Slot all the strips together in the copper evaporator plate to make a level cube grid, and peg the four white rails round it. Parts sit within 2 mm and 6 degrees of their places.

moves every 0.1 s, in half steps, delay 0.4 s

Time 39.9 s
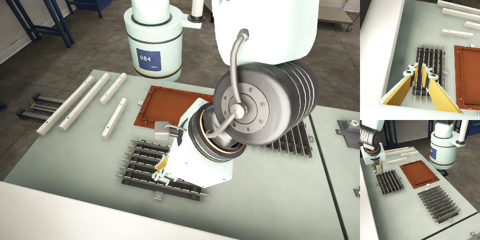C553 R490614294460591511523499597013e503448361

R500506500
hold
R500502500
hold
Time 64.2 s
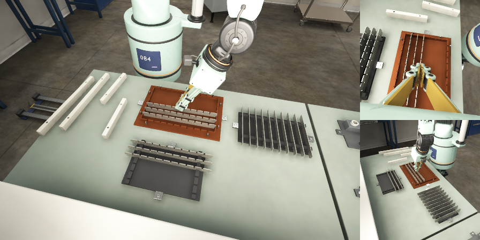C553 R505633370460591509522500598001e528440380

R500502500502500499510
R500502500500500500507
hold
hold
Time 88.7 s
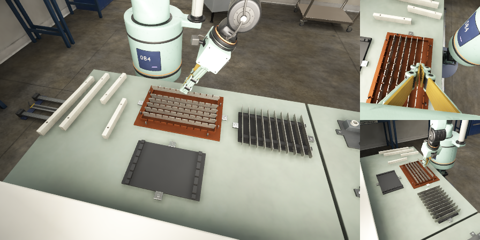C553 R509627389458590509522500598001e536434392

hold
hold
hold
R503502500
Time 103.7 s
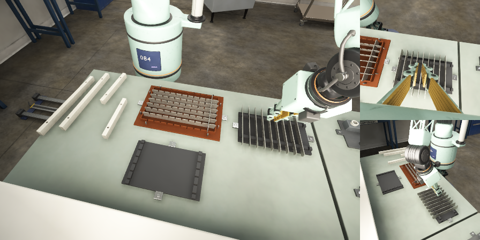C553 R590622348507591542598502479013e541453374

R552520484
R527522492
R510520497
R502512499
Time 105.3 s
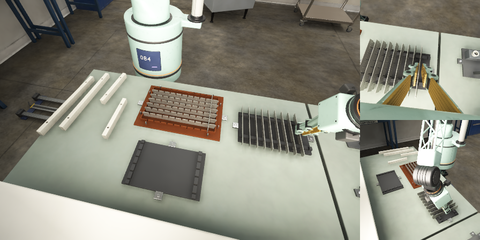C553 R615632340509591541598500478013e557471370

hold
hold
hold
hold
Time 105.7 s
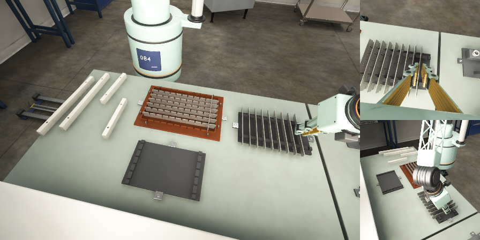C553 R615632340509591541597500478013e557471370

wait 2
R500478500
R497456502
R473440508
R445444518
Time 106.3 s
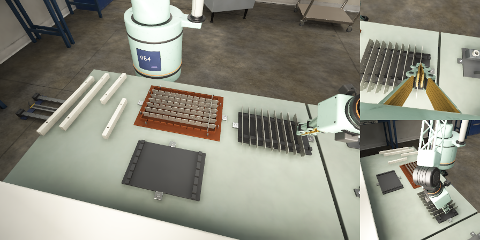C553 R615632340509591542597500478001e557471370

R416460526
R397482531
R390498532
R388500533502498503500
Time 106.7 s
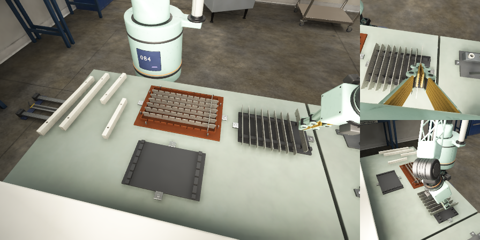C553 R612624341510591541597500478001e554465372

R389498535
R389500535
R389500535
R390500532
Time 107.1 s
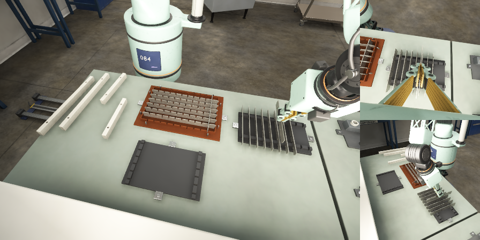C553 R590620348511591541597498477001e542452375

R388500533
R389500535
R389500535
R391502533
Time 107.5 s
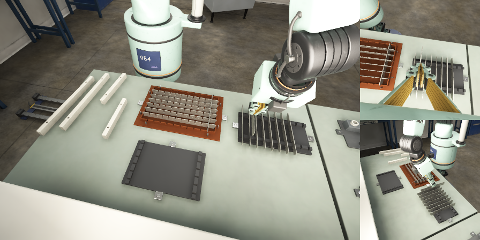C553 R567620355511591540597498477001e529444376

R398506530
R413514526
R443518518
R469522509501496504500
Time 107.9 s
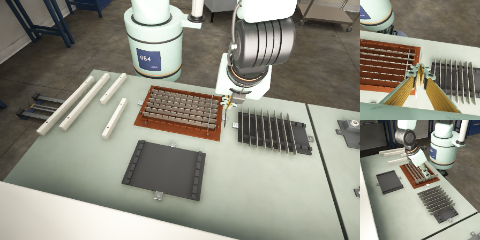C553 R544620362512591540597498477001e516438376

R490518503
R497512500
R500506500
R500504500
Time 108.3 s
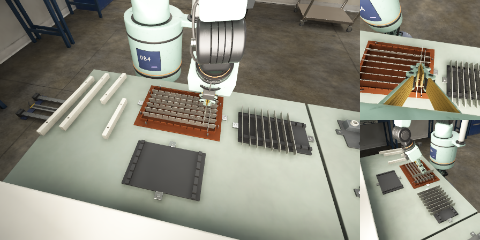C553 R529622367511591541597498477001e506436374

R500504500
hold
hold
hold
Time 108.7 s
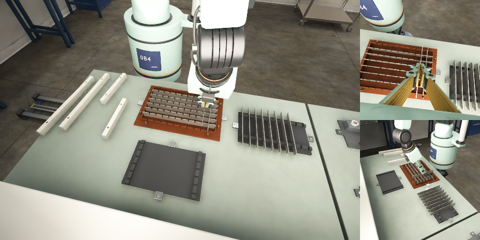C553 R528625367509591541598500479001e507438372

hold
R500502500
R500506500
R500510500
R500510500
R500510500
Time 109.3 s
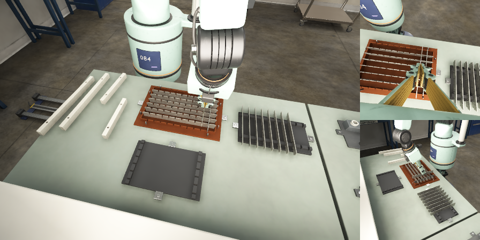C553 R528625367509591541598500479001e507438372

R500512500
R500512500
R500512500
R500510500
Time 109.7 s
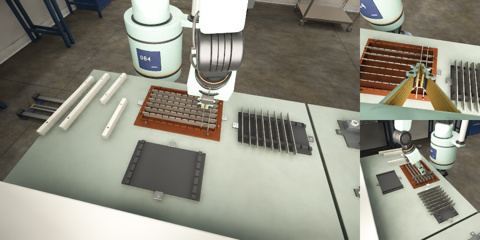C553 R528627367509591541598500479001e507440370

R500512500
R500512500
R500510500
R500508500
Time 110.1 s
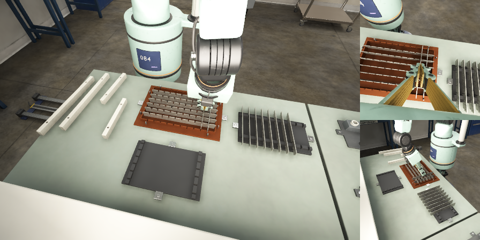C553 R528630367509591541598500479001e508442369

R500508500
hold
hold
hold
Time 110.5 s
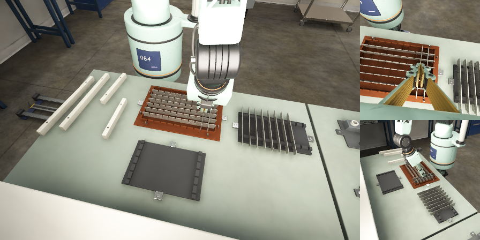C553 R528632367509591541598500479001e508443367

hold
R500502500500500500510
R500500500500500500507
hold
R500500500
hold
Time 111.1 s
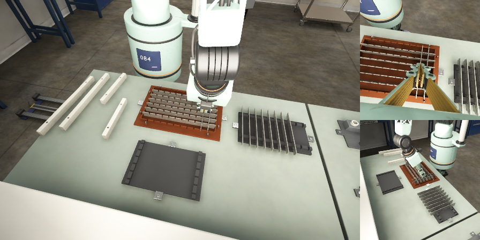C553 R528633367509591541598500479001e508444366

hold
hold
hold
R500482500
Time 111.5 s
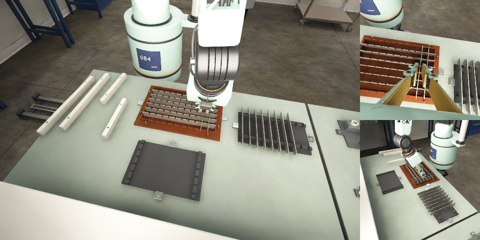C553 R528633367509591541598500479013e508444366

R506462498
R529450492
R557454482
R584470474
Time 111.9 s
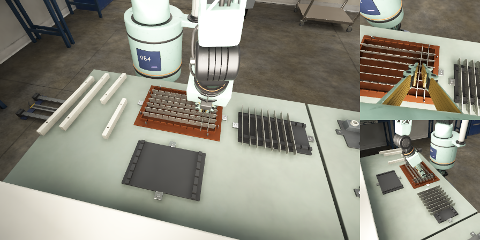C553 R528633367509591541598500479013e508444366

R597486471
R603500469
R603502469
R605502468500502497500
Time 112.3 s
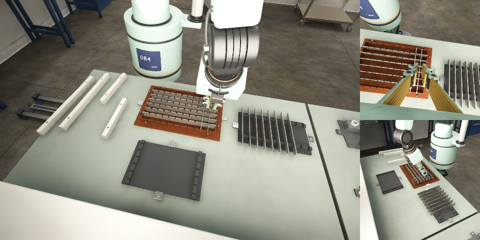C553 R534624365509591541598500478013e510438373

R603502466
R603502466
R605502468
R605502468
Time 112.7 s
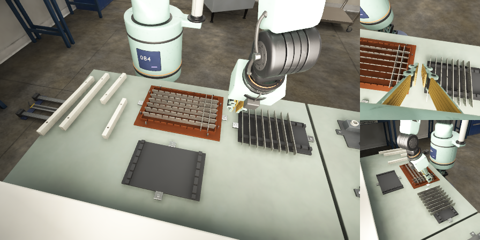C553 R557622358507591542598502479013e523442374

R603502469
R605502468
R603506469
R593510472
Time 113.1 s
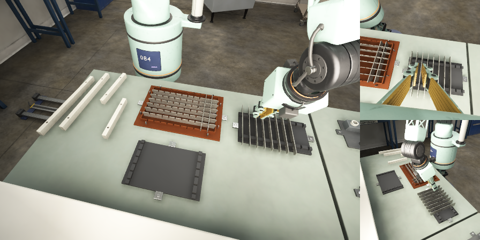C553 R578622351507591542598502479013e535449374

R577514477
R552518484
R528522493
R510518497
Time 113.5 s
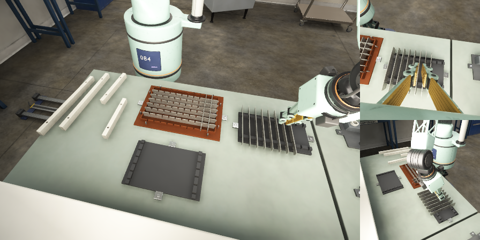C553 R599622344507590542598502479013e546457373

R504512499
R500506500
hold
hold
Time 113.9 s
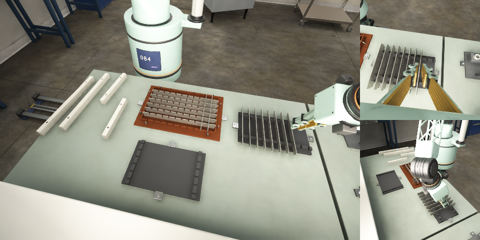C553 R609626342508590542598501479013e552464372

hold
R500512500
R500522500
R499526498
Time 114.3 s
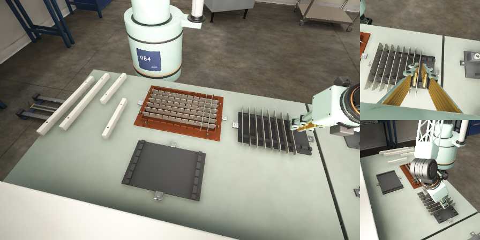C553 R609627342509591541598500478013e552465371

R499520498
R499512498
hold
R500500500
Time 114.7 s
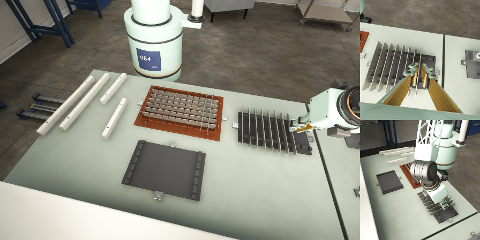C553 R609630342509591542598500478013e553466371

R500498500500500500487
hold
hold
hold
hold
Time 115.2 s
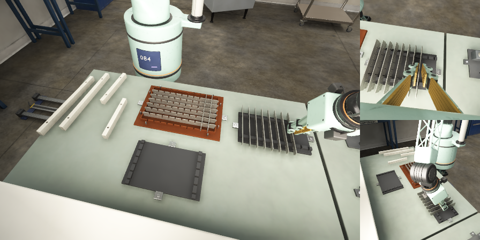C553 R608632341509591541598500478013e553468370

hold
hold
hold
R500480500
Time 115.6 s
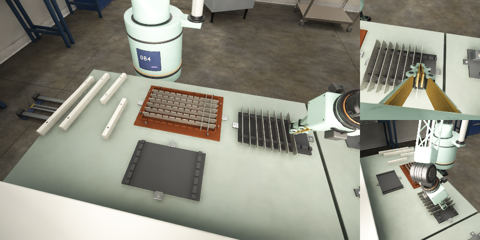C553 R608632341509591542598500478001e553468370

R497458502
R473438508
R447440517
R418460525
R398482530
R389498535
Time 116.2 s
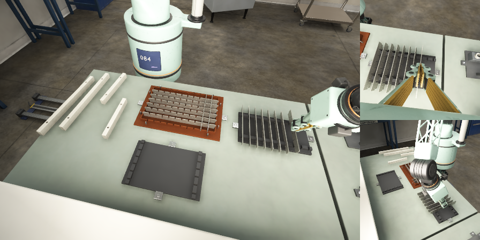C553 R608627342509591541598500478001e552465371

R388498536
R389500535
R389500535
R391500533
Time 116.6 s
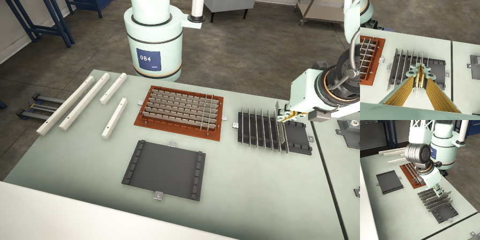C553 R590620347511591540597498477001e541452375

R389500535
R389500535
R389500535
R389500535
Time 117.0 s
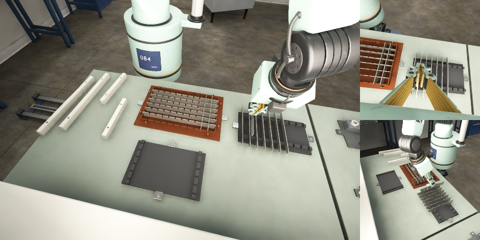C553 R567620354511591541597498477001e529444375

R389502535
R397508531
R413512526
R443518518
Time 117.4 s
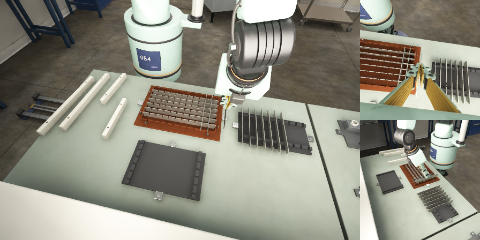C553 R544620361511591541597498477001e516438375

R469522509
R490518503
R497510500
R500506500
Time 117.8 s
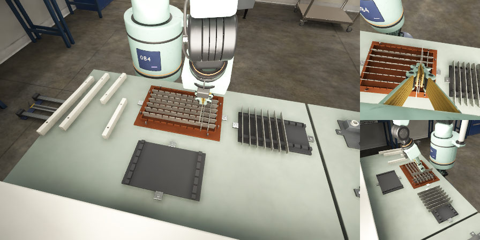C553 R524621368511591541597498477001e503435374

R500506500
hold
R500502500
hold
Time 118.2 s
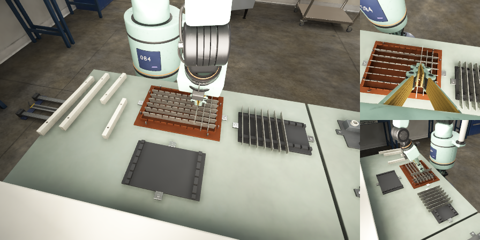C553 R521624368509590542598500478001e502437372

hold
hold
hold
R502502499
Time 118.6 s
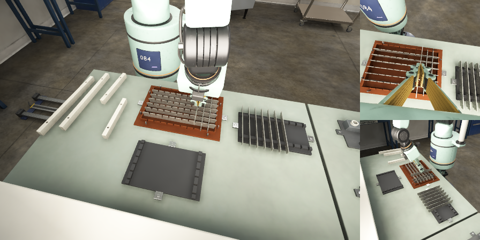C553 R521625368509591542598500478001e502437371

R502506499
R500510500
R500510500
R500510500
R500510500
R500512500
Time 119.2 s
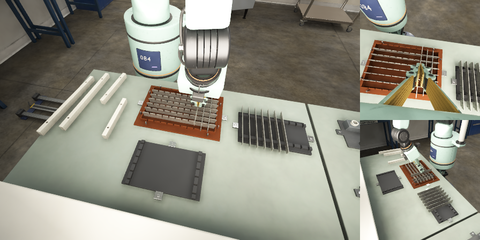C553 R521626368509590542598500478001e503438371

R500512500
R500512500
R500510500
R500510500
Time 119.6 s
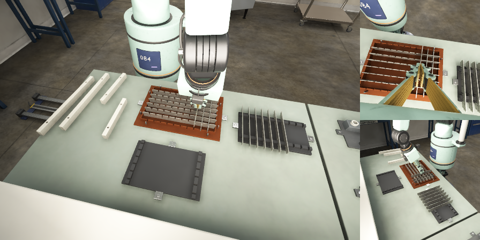C553 R521628368509590542598500478001e503440369

R500512500
R500512500
R500508500
hold
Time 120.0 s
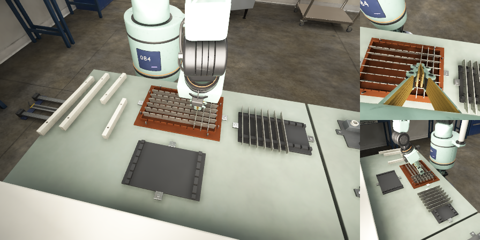C553 R521631368509590542598500478001e504442367

R500502500
hold
hold
R500502500498498501510
R500500500498498501507
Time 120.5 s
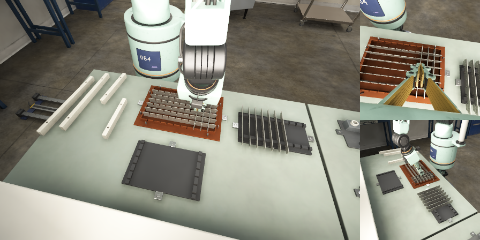C553 R521633368509590542598500478001e504443366

hold
hold
hold
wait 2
R500480500
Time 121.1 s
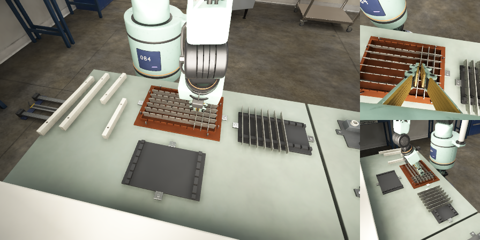C553 R521633368508591541598500479007e505443366

R506462498
R529450492
R557458482
R584472474502500499500
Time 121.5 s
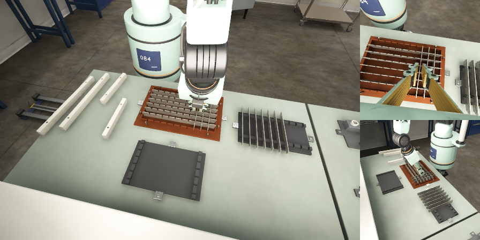C553 R521633368508591541598500479013e505443366

R597488471
R602498467
R603502469
R603502469500502497500
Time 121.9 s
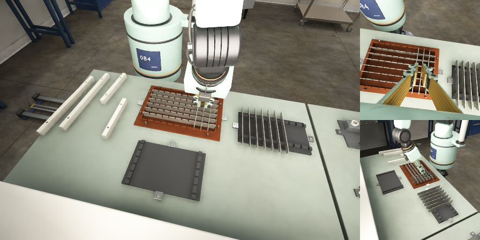C553 R527624366508591541598500479013e506437373

R605502468
R605502468
R605502468
R605502468
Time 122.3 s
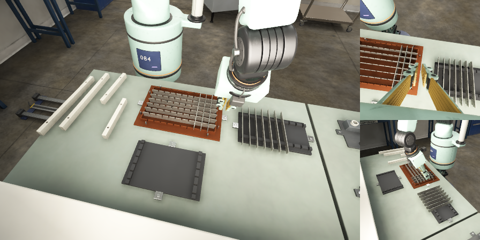C553 R548622360507591541598501480013e519440374

R603502469
R603504469
R602506467
R592508470
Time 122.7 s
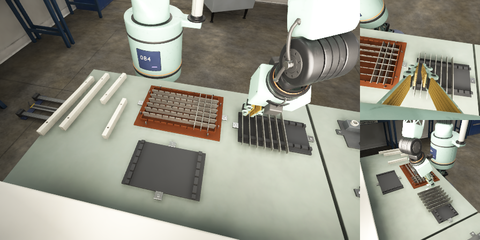C553 R569622353507591542598502479013e531447374

R577514477
R550520486
R527522492
R510518497
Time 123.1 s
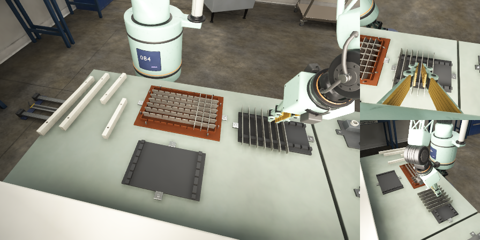C553 R590622346507591542598502479013e542455373

R503514500
R500508500499502498500
hold
hold
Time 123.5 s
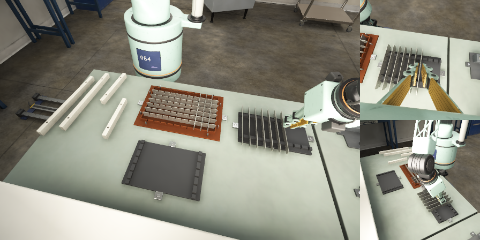C553 R602625343507591542598502479013e549461372

R501510502
R501520502
R501526502
R500522500500502500500
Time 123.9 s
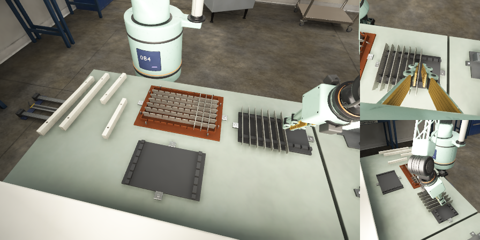C553 R602627343509591541598500478013e549462371

hold
hold
R500500500
R500502500500500500487
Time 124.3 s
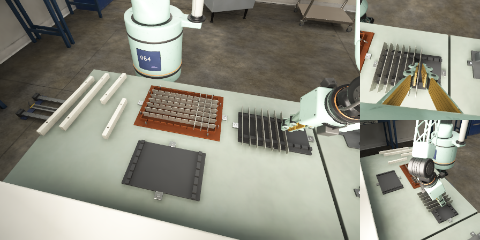C553 R602630343509591541598500478013e550464370

hold
hold
hold
hold
